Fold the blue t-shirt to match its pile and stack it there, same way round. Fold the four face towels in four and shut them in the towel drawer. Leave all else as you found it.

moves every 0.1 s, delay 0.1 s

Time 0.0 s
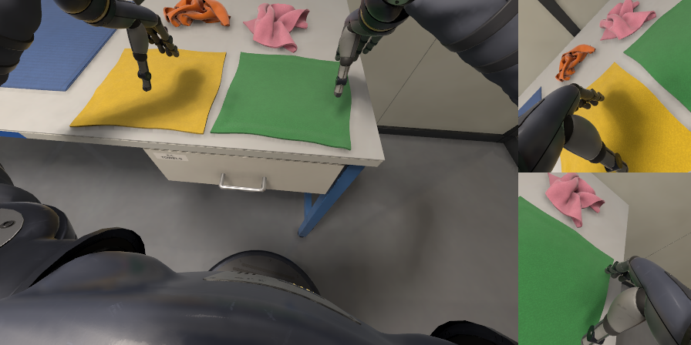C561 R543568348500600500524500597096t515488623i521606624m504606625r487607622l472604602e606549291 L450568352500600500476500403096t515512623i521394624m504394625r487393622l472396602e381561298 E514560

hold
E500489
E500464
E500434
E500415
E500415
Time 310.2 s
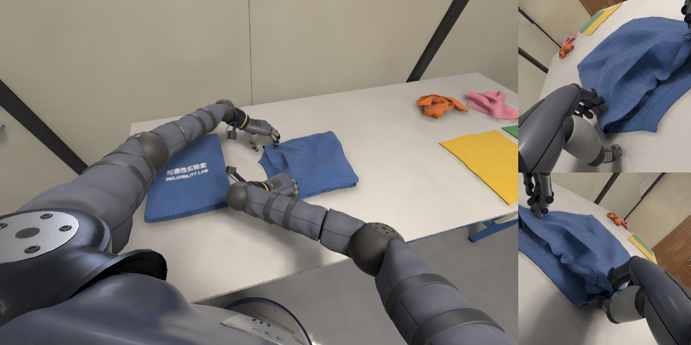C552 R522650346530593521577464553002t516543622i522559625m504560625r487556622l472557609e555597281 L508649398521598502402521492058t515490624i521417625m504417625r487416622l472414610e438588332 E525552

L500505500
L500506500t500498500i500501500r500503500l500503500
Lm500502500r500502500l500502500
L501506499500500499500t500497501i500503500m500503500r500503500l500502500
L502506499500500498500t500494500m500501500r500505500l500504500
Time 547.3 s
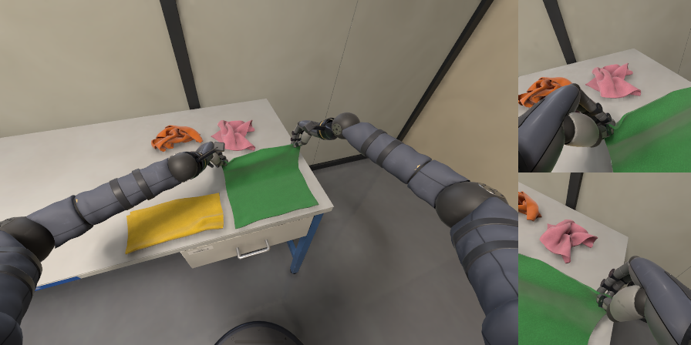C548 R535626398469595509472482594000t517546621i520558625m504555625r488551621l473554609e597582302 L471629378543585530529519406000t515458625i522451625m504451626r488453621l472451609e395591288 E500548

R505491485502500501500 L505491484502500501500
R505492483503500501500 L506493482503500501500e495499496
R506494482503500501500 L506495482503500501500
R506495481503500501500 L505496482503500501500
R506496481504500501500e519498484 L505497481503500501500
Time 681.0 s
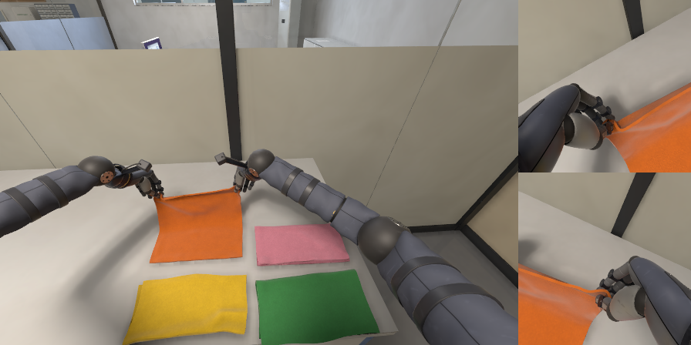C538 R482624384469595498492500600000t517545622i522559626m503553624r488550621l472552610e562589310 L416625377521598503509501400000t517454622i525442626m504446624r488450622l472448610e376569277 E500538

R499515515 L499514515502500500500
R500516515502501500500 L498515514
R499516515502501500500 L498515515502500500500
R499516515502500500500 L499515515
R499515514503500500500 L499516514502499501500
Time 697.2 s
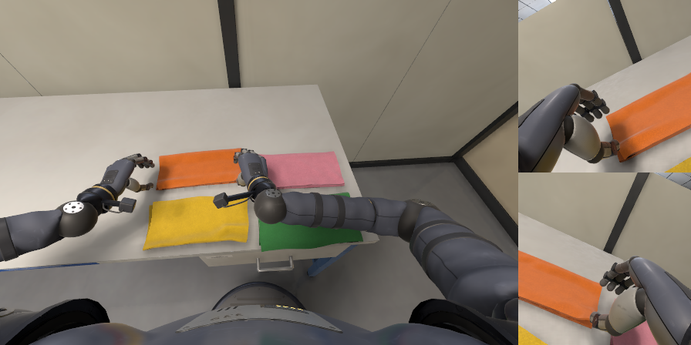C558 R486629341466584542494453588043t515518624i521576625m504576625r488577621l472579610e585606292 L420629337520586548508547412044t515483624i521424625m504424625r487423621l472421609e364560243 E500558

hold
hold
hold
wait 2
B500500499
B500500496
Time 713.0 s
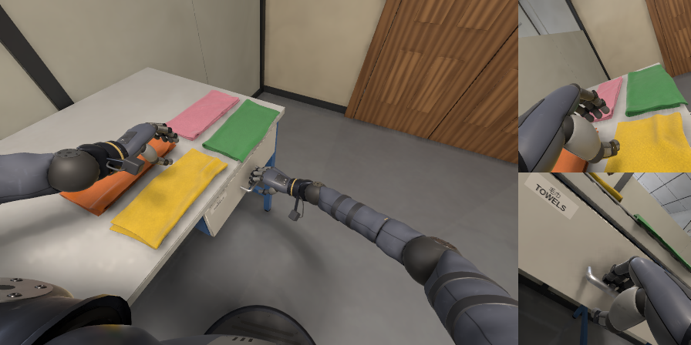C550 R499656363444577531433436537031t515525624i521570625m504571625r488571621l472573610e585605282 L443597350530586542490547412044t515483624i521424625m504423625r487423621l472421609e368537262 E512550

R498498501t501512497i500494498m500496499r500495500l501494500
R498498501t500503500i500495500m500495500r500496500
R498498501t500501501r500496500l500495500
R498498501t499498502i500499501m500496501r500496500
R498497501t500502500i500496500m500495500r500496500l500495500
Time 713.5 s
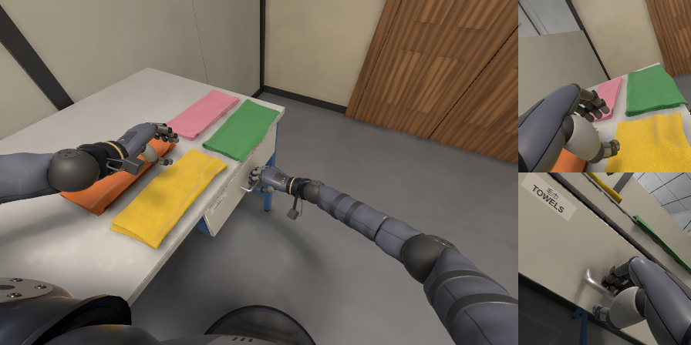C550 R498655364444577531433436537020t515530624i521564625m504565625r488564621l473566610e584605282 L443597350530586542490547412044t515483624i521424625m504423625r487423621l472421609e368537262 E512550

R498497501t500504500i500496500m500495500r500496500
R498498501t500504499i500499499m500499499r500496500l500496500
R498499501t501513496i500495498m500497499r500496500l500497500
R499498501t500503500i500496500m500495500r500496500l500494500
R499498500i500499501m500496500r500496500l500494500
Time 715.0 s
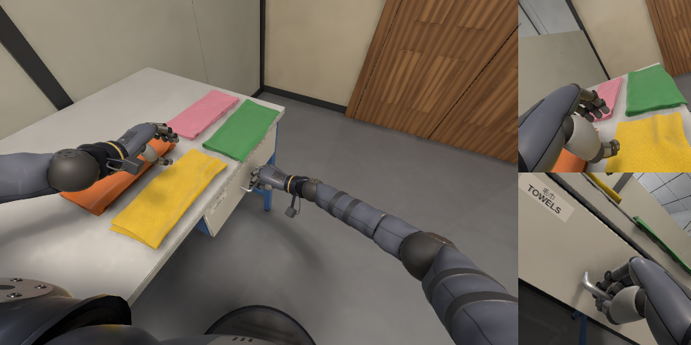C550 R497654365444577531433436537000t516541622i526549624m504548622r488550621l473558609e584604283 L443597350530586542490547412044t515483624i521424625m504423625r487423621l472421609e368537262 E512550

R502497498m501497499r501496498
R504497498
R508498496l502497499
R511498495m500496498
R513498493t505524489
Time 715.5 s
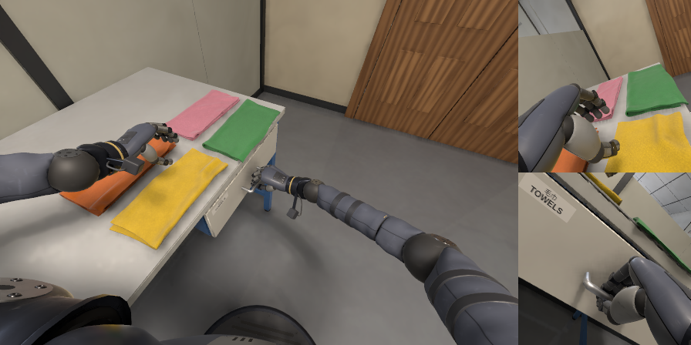C550 R498654363444577531433436537000t514541622i519550624m504548623r488550621l472558609e585604282 L443597350530586542490547412044t515483624i521424625m504423625r487423621l472421609e368537262 E512550

R515498492 L501499499
R517498491
R519498490i501485493
R520498489
R520498489
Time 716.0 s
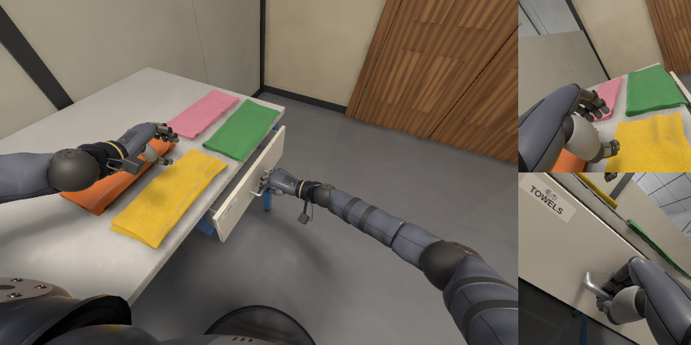C550 R506654359444577531433436536000t514541622i518550624m504547623r488550621l472558609e592604279 L443597350530586542490547412044t515483624i521424625m504423625r487423621l472421609e368537262 E512550

R520498489
R520498489i502485493
R520498489
R520498489
R519498489m501496498l501497499
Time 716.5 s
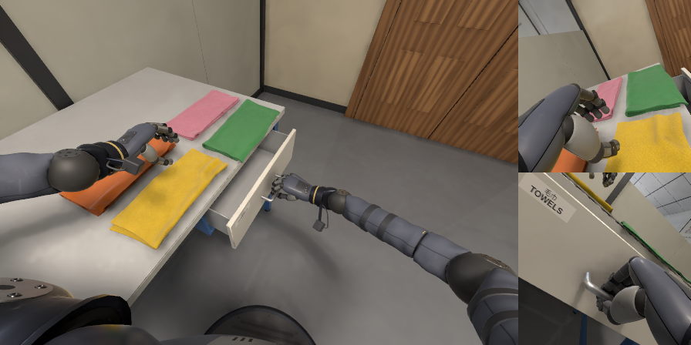C550 R516654354444577531433436537000t514541622i519550624m504547623r488550621l472558609e601603273 L443597350530586542490547412044t515483624i521424625m504423625r487423621l472421609e368537262 E512550

R519498489
R519498489
R519498489r500497498
R517498490
R515498491
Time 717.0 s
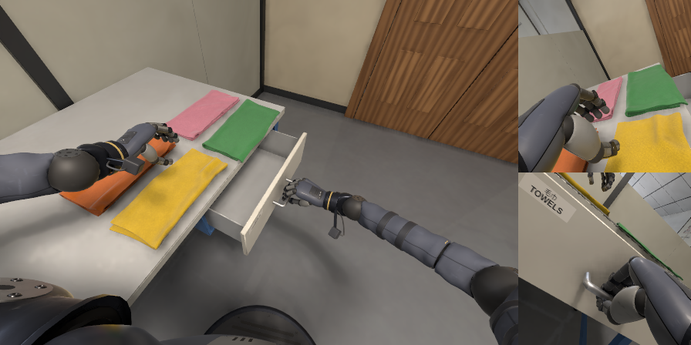C550 R526654349444577531433436537000t514541622i519550624m505547623r488550621l472558609e608602267 L443597350530586542490547412044t515483624i521424625m504423625r487423621l472421609e368537262 E512550

R513498492
R511498493e507501490
R509498495
R506498496
hold
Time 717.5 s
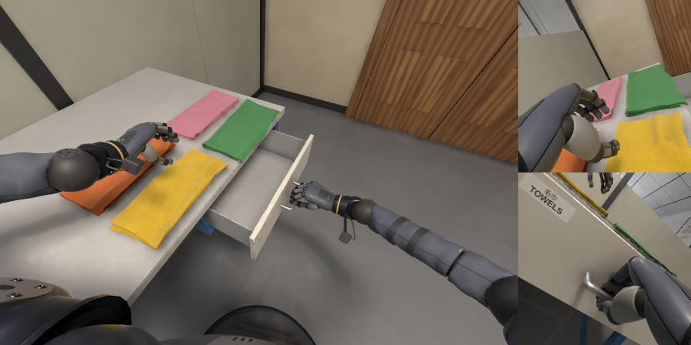C550 R531654346444577531433436537000t514541622i519550624m505547623r488550621l472558609e612602262 L443597350530586542490547412044t515483624i521424625m504423625r487423621l472421609e368537262 E512550

hold
hold
R503498498
R504498497
R506498496
R507498496
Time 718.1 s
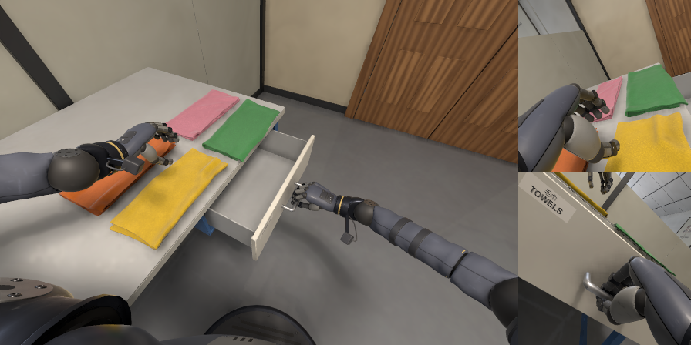C550 R532654345444577531433436537000t514541622i519550624m505547623r488550621l472558609e613602261 L443597350530586542490547412044t515483624i521424625m504423625r487423621l472421609e368537262 E512550

R508498495
R509498494r500497499
R511498493
R512498492
R514498491
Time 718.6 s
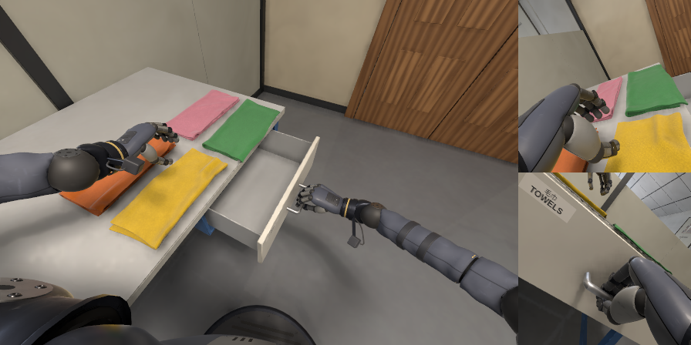C550 R537654343444577531433436537000t514541622i519550624m505547623r487550621l472558609e615601259 L443597350530586542490547412044t515483624i521424625m504423625r487423621l472421609e368537262 E512550

R515499490l502496499
R516499490
R515499490
R515499490
R515498490l501496499
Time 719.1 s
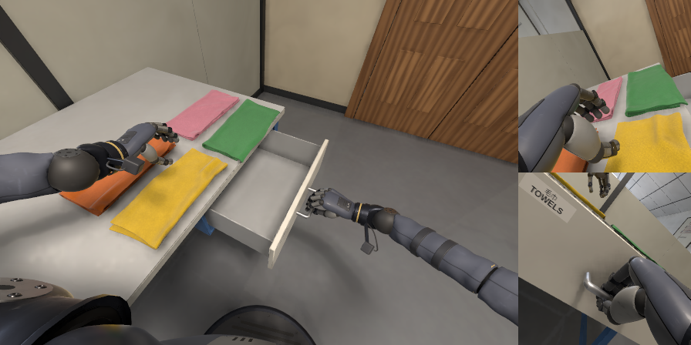C550 R544654339444577531433436536000t514541622i519550624m505547623r487550621l472557609e619599254 L443597350530586542490547412044t515483624i521424625m504423625r487423621l472421609e368537262 E512550

R516498489t505523490
R515499489
R515499490l502496499
R515499490t505524489
R514499490
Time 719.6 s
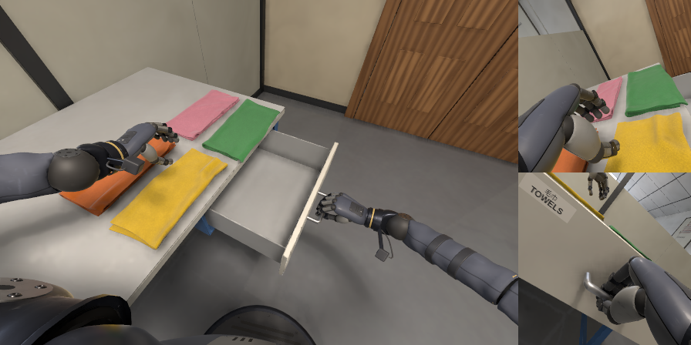C550 R552654334444577531433436536000t514541623i519550624m505547623r487550621l471557609e623598249 L443597350530586542490547412044t515483624i521424625m504423625r487423621l472421609e368537262 E512550

R513499491l502495499
R511499492
R509499492
R508499493l502495498
R507499494
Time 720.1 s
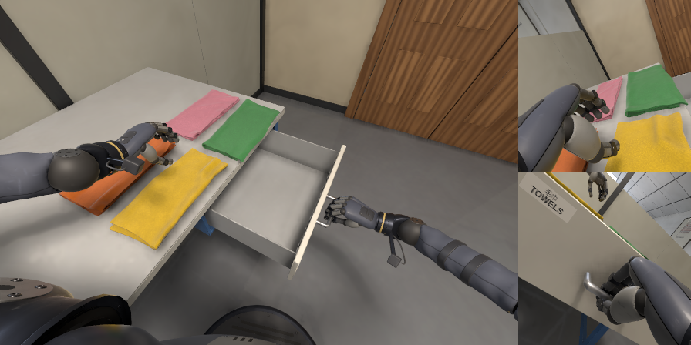C550 R558654331444577531433436536000t514541623i519550624m505547623r487550621l471557610e625596245 L443597350530586542490547412044t515483624i521424625m504423625r487423621l472421609e368537262 E512550

R505499494
R503499495
R502499496
hold
hold
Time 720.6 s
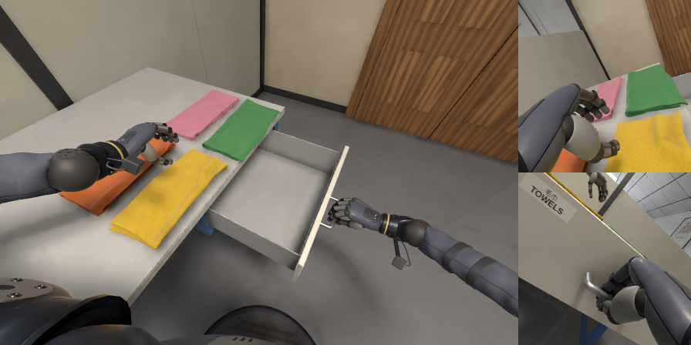C550 R560654330444577531432436536000t514541623i519549624m505547623r487550621l471557609e626595243 L443597350530586542490547412044t515483624i521424625m504423625r487423621l472421609e368537262 E512550

hold
Ri501486494 L500499496499501501500t500501500i500499500m500499500r500499500l500499500
Rl503495498 L500499494498502502500t500503500i500497500m500498500r500497500l500497500
Ri501485493 L500500491496502503500m500498500
R500499498i502483492 L500501489495503504500t500503500i500497500m500497500r500497500l500497500
Ri501484493l503496499 L500501486494505506500t500503500i500497500m500497500r500497500l500497500
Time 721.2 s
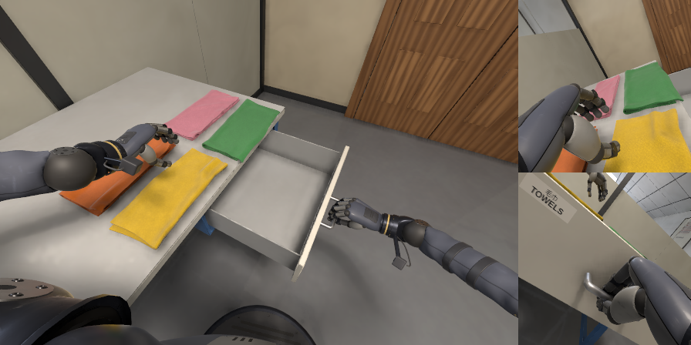C550 R560654330444577531432436536000t514541623i518550624m505547623r487550621l471557609e626595243 L443597348528588539487543411048t515485625i521421625m504422625r487421621l472419609e369534261 E512550

Rt504524489i498489495m500496498l502496499 L500501484493506507500t500503500i500497500m500496500r500497500l500497500
L501502484493506507500t500504500i500496500m500496500r500496500l501496500
Ri499487494 L501503485493506508500
L501504485493507508500t500504500i500496500m500497500r500497500l500498500
Ri498488495 L501505486494508507500t500504500i500497500m500497500r500497500l500498500
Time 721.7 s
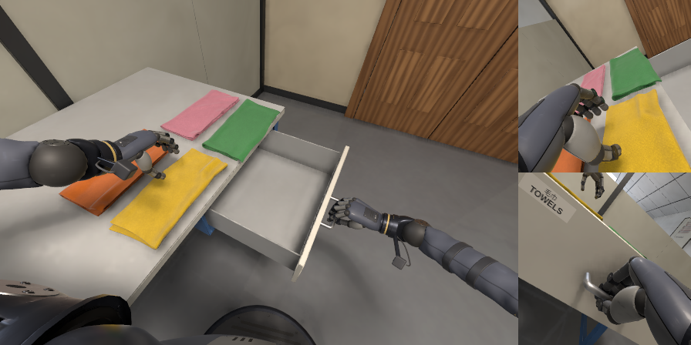C550 R560654330444577531433436537000t514541623i522549624m504547623r487549621l472557609e626595244 L443599340519595525472529408058t515490625i521417625m504416625r487416621l473413609e373520261 E512550

Ri496490496 L501506486495508507500i500497500m500497500r500497500l500498500
Rl502495498 L501508486495508508500t501504500i500497500m500496500r500496500l500497499
Ri496488494m501496498 L501513489494507507500i500497500
Ri498485493l503495498 L501517492494505506500
L500519496495503505500t500501500
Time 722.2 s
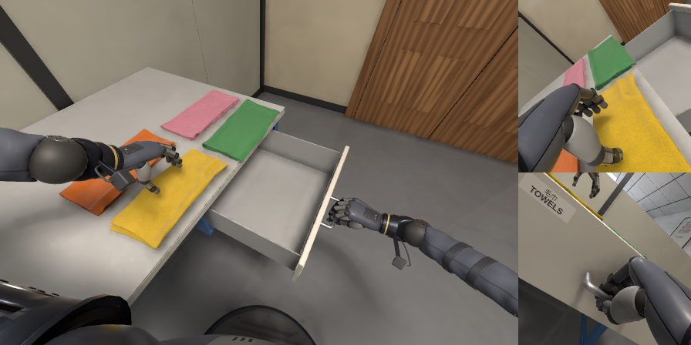C550 R560654330444577531433436537000t514541623i521550625m504546623r487549621l472556609e626595244 L444604332508599512456514411068t515495625i521412625m504411625r487411621l473411609e381508267 E512550

Ri498486494l503496499 L500519499496501503500
Ri499486493 L500515500497500501500
L500510500
Rl503496498 L500505499500500501500
Ri502483492
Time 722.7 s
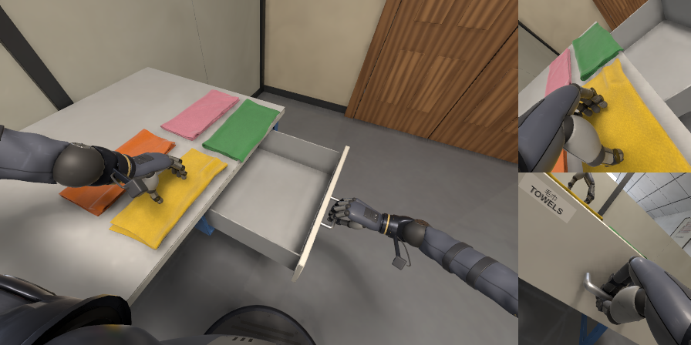C550 R560654330444577531433436536000t514541623i517550624m505547623r487549621l472556609e626595243 L444613331503600505453506412070t515496625i521411625m504411625r487410621l473411609e382510275 E512550

hold
Rl502497499
Ri500485493l501497499
hold
Ri499486493
Ri499487494 L500499498
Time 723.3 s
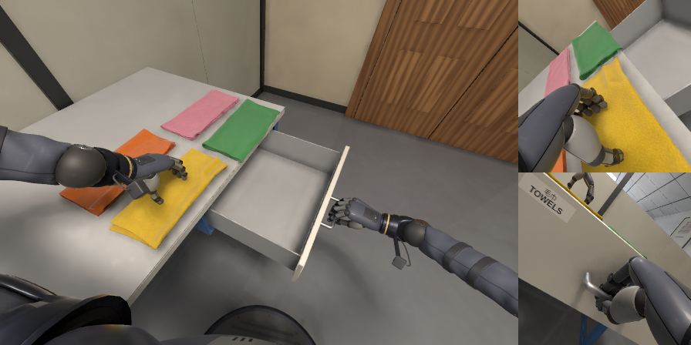C550 R560654330444577531433436537000t515541623i521549625m505546623r487549621l473557609e626595243 L444613331502600505453505412070t515496625i521411625m504411625r487410621l473411609e382511275 E512550

hold
Ri496491496
Ri494494497
Ri495492496
Ri496488494 L500501500
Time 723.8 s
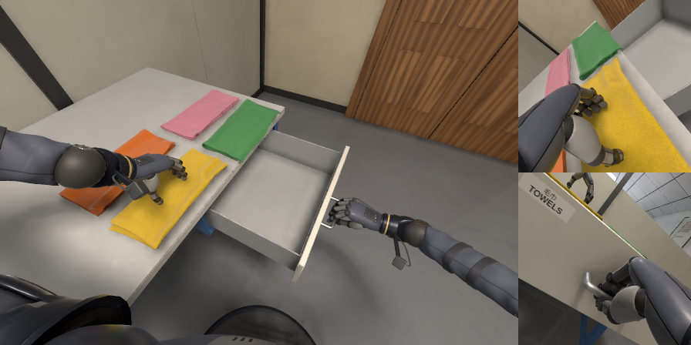C550 R560654330444577531433436537000t515541623i522549625m505546623r487549621l473557609e626595243 L444613331502600505453505412070t515496625i521411625m504411625r487410621l473411609e382511275 E512550

Rt504524490i497487494 L500502500
Ri499486494 L499504499
Rt505525489i502485493 L499504499
L500504499
L500504500
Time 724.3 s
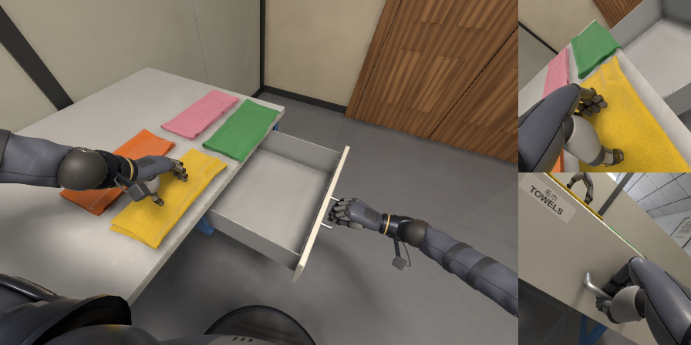C550 R560654330444577531433436537000t514541623i520549625m505546623r487549621l472556609e626595243 L444615331503600505453505412070t515496625i521411625m504411625r487410621l473411609e381513276 E512550

Rt505525489l502496499 L500504499e500502503
hold
Rl503496499 Lt500496500i500502500m500501500r500506500l500503500
Ri498485493 Lt501487500i500507500m500504500l500503500
Lt502476499i499513500m500507500r500505500l499502500
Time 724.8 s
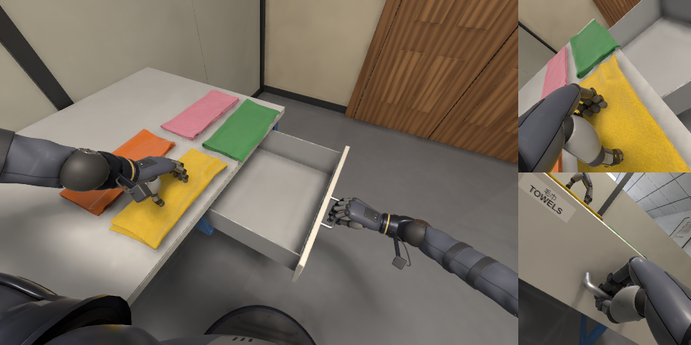C550 R560654330444577531433436537000t515541623i522549624m505546623r487549621l473556609e626595244 L444615331502600504453505412069t515495624i521412625m504411625r487414621l473414610e382513277 E512550

Rt506526489l502497498 L499502500501500499500t502466495i499518499m501510499r500504500l499500499
Lt502470493i499517498m501512498r500507500l499503498
Rt506526488 Lt501484496i500513498m500512499r500512500l499509498
Rm499495498l502498499 Lt500497500i500506499r500509500l500509498
Rl501499499 Lt499510503i500498500m500501500r500502500l499500499
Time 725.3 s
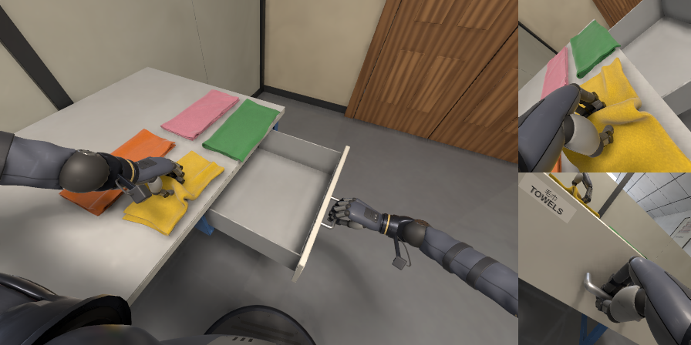C550 R560654330444577531433436537000t514541624i518550625m505546623r487549621l473556608e626595243 L444616331503600505453506412016t517461620i520433624m504427624r487425622l473425610e381514277 E512550

Rt507526488 L500500499501500499500t499518504i501492501m500497501r500497500l500496500
Ri501483492 Lt499519503i501491501m500496501r500496500l500495500
Rt507526488r501498500 Lt499515502i501495501m500499501r500499500l500499500
Rt507527488 Lt499511502i500498501m500500501r500501500l500501500
Ri499482492r501498499l501499500 Lt500500501r500506500l500505500
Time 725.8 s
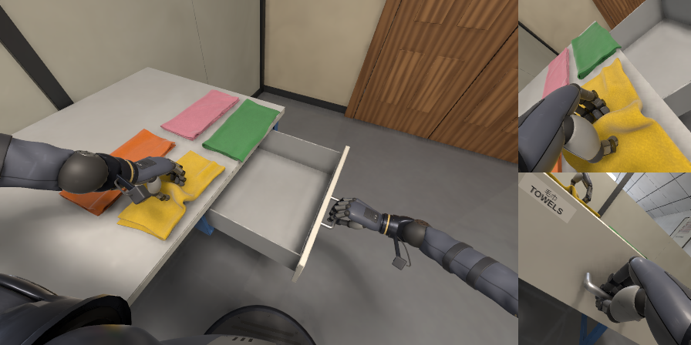C550 R560654330444577531433436537000t514541624i520550625m503545623r487549621l474557608e626595244 L444615331504600506453507412038t515478623i521425625m504425625r487424622l473422609e380515276 E512550

Rt507527488r500497499 Lt501490499i500504499m500502499r500505500
Ri498481491 L499501499501499500500t502479495i500509498m500504498
Rt507527487i498479490m502496498 L499501499t503470491i499515497m500508498r500502500l500502500
Rr501497499 L500501499501500499500t503475491i499514497m500508498r500502500l500503500
Li500511498m500507499r500504500l500504500
